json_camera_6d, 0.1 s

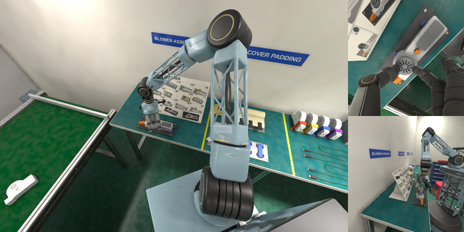R -149 17 1021, -1 62 79, 29 75 -59, 31, tips 0 -28 176, 30 94 176, 0 26 178, -30 94 176. Camera 1714, 0 -62 -78
{"arm": {"position": [-0.149, 0.017, 1.021], "rotation": [0.956, -0.224, 0.190, 0.294, 0.753, -0.589], "gripper": 0.031, "thumb": [0.000, -0.028, 0.176], "index": [0.030, 0.094, 0.176], "middle": [0.000, 0.026, 0.178], "ring": [-0.030, 0.094, 0.176]}}

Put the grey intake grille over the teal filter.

{"arm": {"position": [-0.151, 0.017, 1.023], "rotation": [0.993, 0.096, -0.067, -0.117, 0.787, -0.606], "gripper": 0.016, "thumb": [0.000, -0.010, 0.170], "index": [0.030, 0.094, 0.176], "middle": [0.000, -0.001, 0.168], "ring": [-0.030, 0.094, 0.176]}}
